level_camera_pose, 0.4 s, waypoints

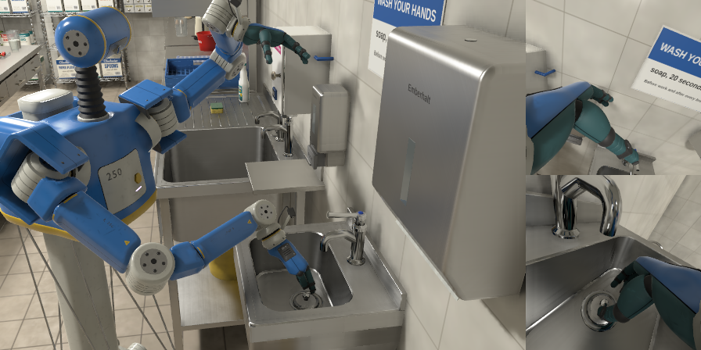R 114 819 1029, 34 93 16, 43 0 -90, 28, tips 15 17 124, 15 77 125, 7 44 74. L 64 271 1247, 46 51 -73, -83 -5 -56, 96, tips 15 12 123, 21 -106 124, 4 -106 125. Base. Camera 1734, 0 44 90, 100 0 0
R528705507534593516543500410028t500500500i500500500m500500500 L516568562546551427417495444096t500500500i500500500m500500500 B500500500

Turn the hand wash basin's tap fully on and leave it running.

R521688512535592517544500410003t500517500i501480500m500500499
